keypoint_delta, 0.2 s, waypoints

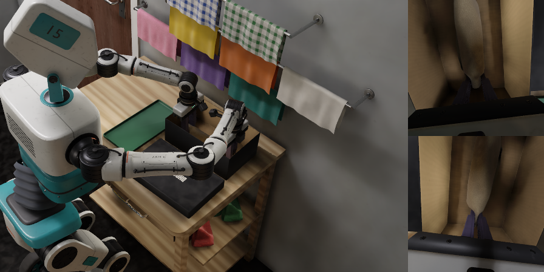R 200 1455 1391, 5 100 6, 64 -8 77, 9. L 38 1455 1525, 6 100 7, -64 9 -77, 29. Base. Camera 1480, 5 70 72, 100 -7 0

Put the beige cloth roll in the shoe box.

R503482497478504473524497529 L497482501490502489512498515 B500500500
